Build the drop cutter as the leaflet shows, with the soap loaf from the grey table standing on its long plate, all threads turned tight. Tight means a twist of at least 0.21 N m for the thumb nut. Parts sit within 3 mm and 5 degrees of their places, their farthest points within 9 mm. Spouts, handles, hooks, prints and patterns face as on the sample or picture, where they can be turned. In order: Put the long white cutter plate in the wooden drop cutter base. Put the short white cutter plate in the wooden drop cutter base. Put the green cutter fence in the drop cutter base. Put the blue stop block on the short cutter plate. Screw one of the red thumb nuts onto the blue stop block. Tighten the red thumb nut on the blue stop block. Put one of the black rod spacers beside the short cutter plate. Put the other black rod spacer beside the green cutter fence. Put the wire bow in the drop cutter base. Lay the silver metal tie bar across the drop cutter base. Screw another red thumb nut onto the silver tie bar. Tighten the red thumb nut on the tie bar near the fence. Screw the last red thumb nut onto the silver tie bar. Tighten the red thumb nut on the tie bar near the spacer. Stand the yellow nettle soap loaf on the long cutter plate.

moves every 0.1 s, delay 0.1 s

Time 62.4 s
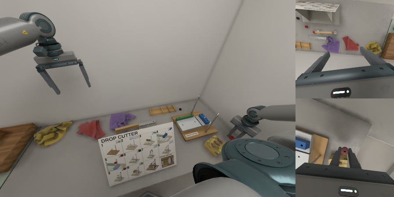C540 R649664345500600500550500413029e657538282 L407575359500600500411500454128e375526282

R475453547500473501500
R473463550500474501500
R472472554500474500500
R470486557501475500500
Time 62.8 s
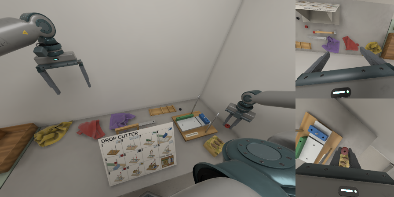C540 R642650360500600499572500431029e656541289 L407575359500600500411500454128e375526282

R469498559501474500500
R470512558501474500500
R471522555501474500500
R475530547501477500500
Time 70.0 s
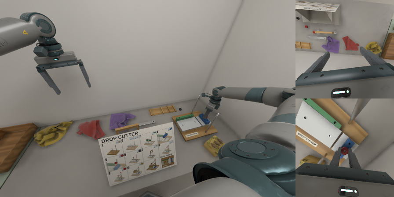C540 R626669390500600500575500566029e645560318 L407575359500600500411500454128e376526282

hold
hold
hold
R500500498500497500511
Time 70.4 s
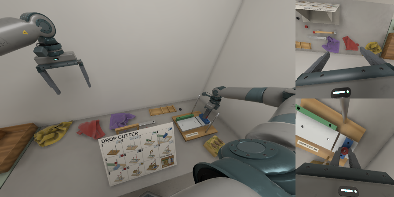C540 R626669390500600500583500556029e645559318 L407575359500600500411500454128e376526282

R500499498500491500500
R499497499500472500500
R499496498500451500500
R498497498500435500500
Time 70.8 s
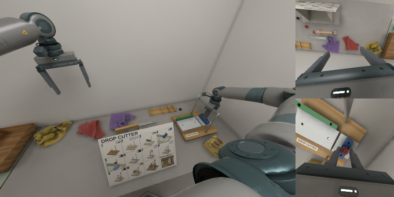C540 R626669390500600499573500568040e644559317 L407575359500600500411500454128e375526281

R499498498501427500500
R499498498500425500500
R500498498500424500500
R500498498500424500500
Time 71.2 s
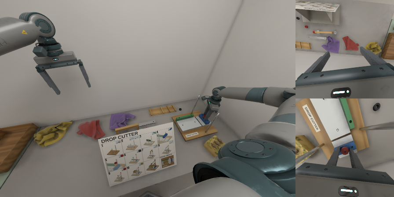C540 R626669390500600500516500599040e645559317 L407575359500600500411500454128e375526281

R500499498500423500500
R500499498500423500500
R500499498500423500500
R500498499500423500500
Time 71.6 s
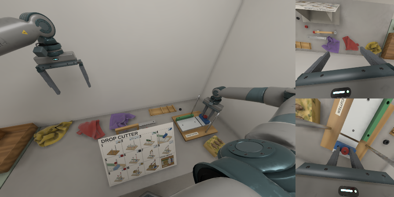C540 R626669389500600500439500579040e645559317 L407575359500600500411500454128e375526281

R500498499500423500500
R500499499500423500500
R500499498500424500500
R500499499500424500500
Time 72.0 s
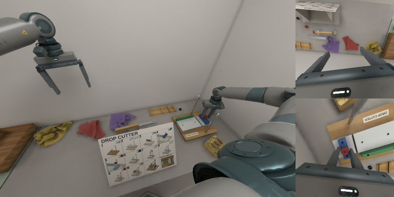C540 R626669389500600500400500499040e645559317 L407575359500600500411500454128e375526281

R500498499500423500500
R500498499500423500500
R500499499500423500500
R500499499500423500500
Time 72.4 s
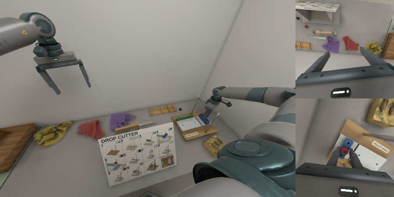C540 R626669390500600500433500426040e645559317 L407575359500600500411500454128e375526281

R500499499500423500500
R500499499500423500500
R500498499500424500500
R499498499500424500500
